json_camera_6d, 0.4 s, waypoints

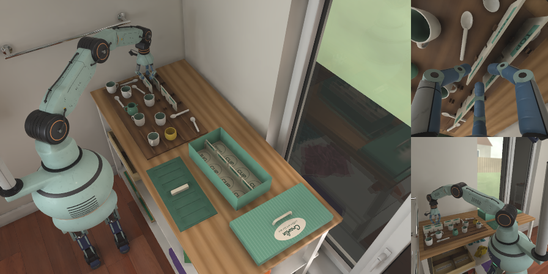R -323 -340 1909, -2 69 72, 84 -37 39, 32, tips 0 -24 147, 21 12 146, -21 12 147. Base. Camera 1274, 0 -68 -73
{"arm": {"position": [-0.323, -0.340, 1.909], "rotation": [-0.536, -0.617, 0.576, 0.844, -0.372, 0.387], "gripper": 0.032, "thumb": [0.000, -0.024, 0.147], "index": [0.021, 0.012, 0.146], "middle": [-0.021, 0.012, 0.147]}, "base": [0.000, 0.000, 0.000]}

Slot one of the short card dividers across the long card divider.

{"arm": {"position": [-0.322, -0.320, 1.928], "rotation": [-0.530, -0.623, 0.575, 0.848, -0.369, 0.381], "gripper": 0.017, "thumb": [0.000, -0.015, 0.147], "index": [0.014, 0.009, 0.146], "middle": [-0.013, 0.008, 0.147]}, "base": [0.000, 0.000, 0.000]}
